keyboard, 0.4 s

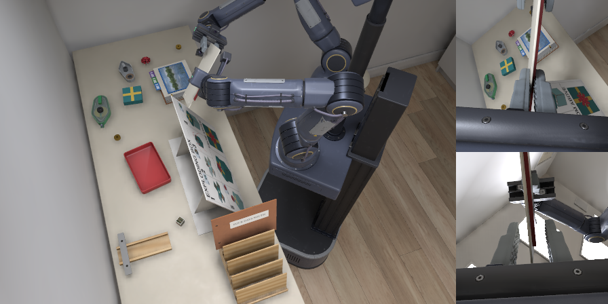R -55 974 984, 4 -32 -95, 85 50 -14, 30. L -70 965 858, -23 61 75, 85 51 -15, 5. Base. Camera 1394, 0 85 52, 100 0 0

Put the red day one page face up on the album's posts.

R> x30 L> x5
